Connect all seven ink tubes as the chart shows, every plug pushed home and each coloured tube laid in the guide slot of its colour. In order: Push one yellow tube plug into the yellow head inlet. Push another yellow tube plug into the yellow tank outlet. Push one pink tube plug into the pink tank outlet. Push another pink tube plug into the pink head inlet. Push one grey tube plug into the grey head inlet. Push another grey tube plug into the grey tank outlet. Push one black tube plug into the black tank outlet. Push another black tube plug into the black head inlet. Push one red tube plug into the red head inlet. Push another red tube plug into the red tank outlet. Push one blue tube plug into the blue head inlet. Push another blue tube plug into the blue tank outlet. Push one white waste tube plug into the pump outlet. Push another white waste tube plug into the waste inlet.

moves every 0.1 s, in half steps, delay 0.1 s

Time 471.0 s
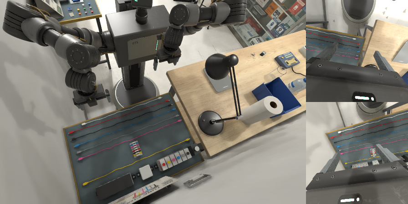C567 R453673317500600500593500535110e406604361 L536679380500600500593500535110e597606401

hold
R500496500 L500496500
R500488500e500488500 L500488500e500488500
R500474500e500474500 L500474500e500474500
R500460500e500460500 L500460500e500460500
R499448502e503452502 L500448500e501452503
R501442503e504448505 L501442503e498448506
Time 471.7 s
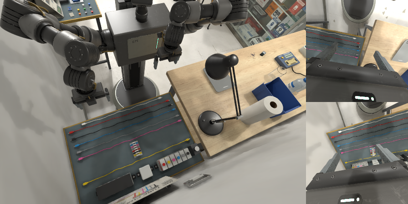C567 R453668317500600500594500535110e406599361 L536675379500600500594500535110e597601401

R502446501e503450502 L501446503e499450504
R502452501e502452501 L502452501e500452500
R500454500e500454500 L501456498e501454498
R498454499e500454500 L500456500e500454500
R500452500e500454500 L500452500e500454500
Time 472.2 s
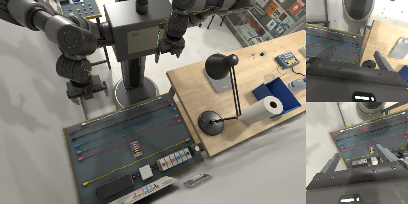C567 R453656318500600500594500535110e407587361 L537662380500600500594500535110e597590402

R500456500e498454499 L499454502e499454497
R502454501e500452500 L500452500e498452499
R500454500e498454499 L500456500e500454500
R500452500e500454500 L500454500e500454500
R500454500e498454499 L500454500e501454498
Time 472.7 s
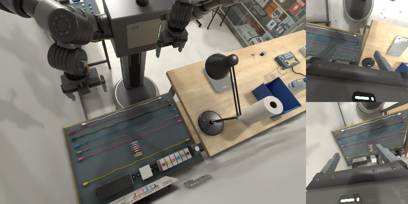C567 R453645317500600500594500535110e407576361 L536651380500600500594500535110e596578402

R500454500e500452500 L500452500e500452500
R500454500e500454500 L500454500e500454500
R500460500e497458498 L500462500e502458497
R502472501e495466494 L500472500e503466492
R500486500
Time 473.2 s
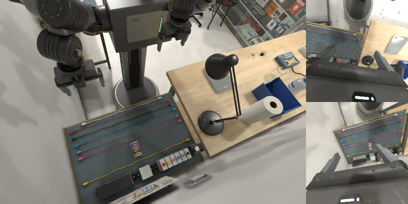C567 R453633317500600500594500535110e406565361 L536640379500600500593500535110e596567402

L500496500
hold
hold
R501498503
hold
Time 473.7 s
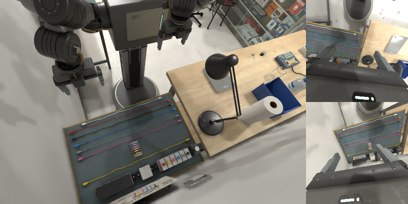C567 R453632317500600500594500535110e406563361 L536638379500600500594500535110e597565401

B500500503
B500500511
B500500525
R504500501 B500500539
R507498500 L506500502 B500500551
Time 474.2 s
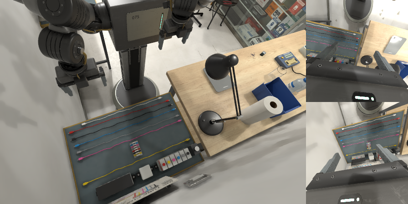C567 R458632315500600500592500540110e412563355 L539638381500600500592500540110e599565407

B500500561
R504498501 B500500569
B500500574
R502500501 L499498502 B500500577
B500500575
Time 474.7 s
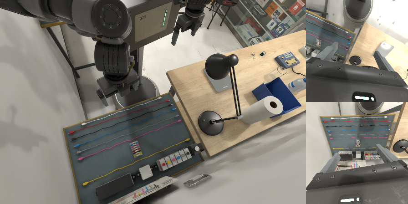C567 R493632310500600500579500561110e438563336 L555638394500600500579500561110e607565435

B500500573
B500500568
B500500559
R497498501 B500500547
R494500498 B500500536
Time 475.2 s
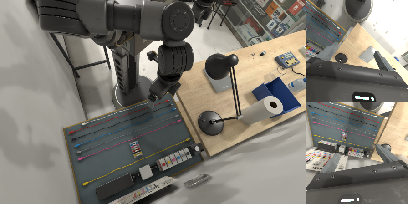C567 R527632313500600500562500578110e466563326 L566638410500600500562500578110e607565460

B500500522
L497500498 B500500509
R497500498
hold
hold
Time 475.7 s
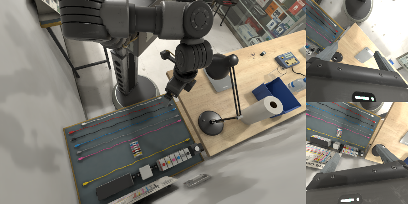C567 R534632315500600500558500582110e471563325 L568638413500600500558500582110e606565465

hold
hold
R502498501505492493460e483502500
R503496499509484484460e463506497
R504492498516472472460
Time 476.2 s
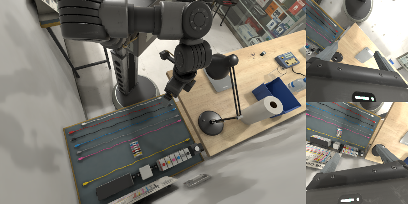C567 R534632315501600501557499582110e469563325 L568638413500600500558500582110e606565464

R506488499523464460460
R507484497527454446460
R507480497527446436460
R504476498525444428460
R502474501523446424474
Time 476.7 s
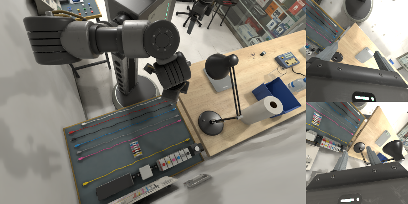C567 R535629315532592524521468592048e450576315 L568638413500600500558500581110e606565464

R498472503521450420500
R493470503519454419500
R487470501517460415500
R479472498517466412500
R471472497517474408500
